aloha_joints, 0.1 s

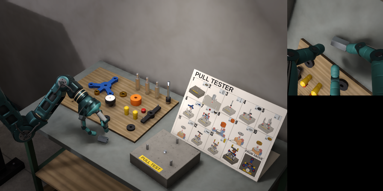R joints 33 13 122 -52 -91 -134, 344 -330 64, 4 -40 -91, 18 90 -39, 48, tips 0 -31 152, 28 16 152, -28 16 153. Torso joints 658. Base. Camera -759 -1131 1271, 70 38 -61, 47 -88 -1
[0.576, 0.220, 2.135, -0.912, -1.596, -2.339, 0.32, 0.000, -0.031, 0.152, 0.028, 0.016, 0.152, -0.028, 0.016, 0.153, 0.658, 0.000, 0.000, 0.000]

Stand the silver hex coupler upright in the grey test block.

[0.481, 0.052, 2.178, -1.070, -1.345, -2.261, 0.23, 0.000, -0.024, 0.150, 0.019, 0.011, 0.149, -0.018, 0.010, 0.150, 0.658, 0.000, 0.000, 0.000]
